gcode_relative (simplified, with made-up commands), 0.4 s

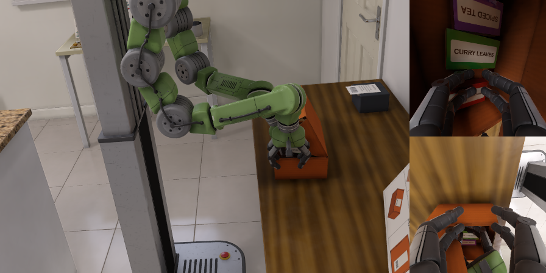R 393 -139 85, 3 29 -96, -100 6 -1, 49, tips 18 -33 147, 18 33 147, -18 34 147, -18 -34 147. L 443 -46 40, 48 -3 -88, 88 -5 48, 12, tips 19 14 147, 18 -14 147, -18 -9 145, -18 14 146. Base. Camera 277 -1321 849, -9 87 -49, 99 5 -11

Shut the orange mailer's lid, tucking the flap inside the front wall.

T1 G91 G1 X0.3 Y-0.2 Z-0.2 A0.0 B0.0 C0.0 S49.7
T1 M100 (middle) 0.0 0.0 -1.0
T1 M100 (ring) 0.0 1.3 -1.0
T2 G91 G1 X0.6 Y-6.1 Z17.2 A0.0 B2.0 C0.0 S57.1
T2 M100 (thumb) 0.0 21.9 0.1
T2 M100 (index) 0.0 -22.5 0.0
T2 M100 (middle) 0.0 -34.8 -8.7
T2 M100 (ring) 0.0 22.5 0.0
